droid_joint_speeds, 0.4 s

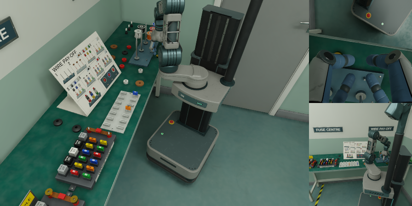R joints 62 74 0 127 0 53 -119, -66 -344 89, 0 0 -100, 96 -28 0, 38, tips 0 -29 157, 29 0 157, 0 28 157, -29 0 157. Torso joints 522. Base. Camera 1061 323 869, -62 -36 -70, -55 83 5

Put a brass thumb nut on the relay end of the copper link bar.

[0.00, 0.00, 0.00, 0.00, 0.00, 0.00, 0.00, 0.76, 0.000, 0.000, 0.000, 0.000, 0.000, 0.000, 0.000, 0.000, 0.000, 0.000, 0.000, 0.000, 0.000, 0.001, 0.000, -0.284]
